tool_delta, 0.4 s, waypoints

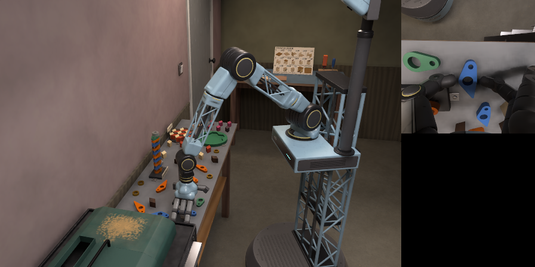R -83 1012 1271, -1 100 -3, -27 -3 -96, 47, tips 0 -36 158, 30 124 158, 0 34 160, -30 124 157. Base. Camera 1017, -1 43 90, 100 2 0

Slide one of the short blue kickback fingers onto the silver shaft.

R500500501499500500492t500504500i500502499m500495500r500500500 B500500500
